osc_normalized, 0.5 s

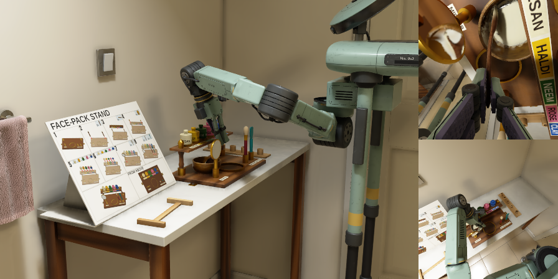R 568 153 927, -30 -23 -93, 89 -42 -18, 4. Base. Camera -208 1742 1324, 45 -87 -22, -89 -46 0

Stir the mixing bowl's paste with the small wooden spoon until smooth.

[0.017, -0.155, 0.067, -0.415, -0.086, -0.179, 1.00, 0.000, 0.000, 0.000]
